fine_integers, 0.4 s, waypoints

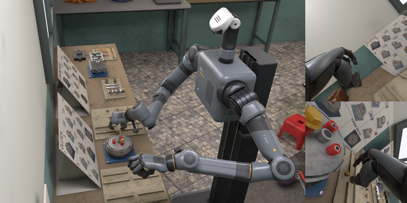R 516 -177 48, -4 -46 -89, 93 -33 13, 17, tips 17 23 124, 26 70 125, 6 44 75, -13 40 67. L 529 307 198, 64 -12 -75, -74 14 -66, 13, tips 17 -26 108, 26 -67 110, 6 -44 75, -13 -40 67. Base. Camera 731 1221 1154, -23 -80 -55, -97 25 4
51598,-17712,4801,22610,15434,-4198,1730,1664,2293,12363,2559,6981,12522,560,4363,7478,-1310,4026,6686,52877,30658,19774,-16533,19901,-7472,1320,1722,-2571,10805,2578,-6705,10951,560,-4378,7497,-1309,-4010,6669,0,0,0

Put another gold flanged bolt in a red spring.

51613,-17686,1901,23280,15681,-3717,1783,1653,2277,12355,2555,7010,12522,560,4365,7489,-1319,4031,6612,52863,30661,19789,-16531,19900,-7469,1322,1716,-2584,10804,2603,-6707,10948,560,-4379,7507,-1330,-4009,6590,0,-3,0
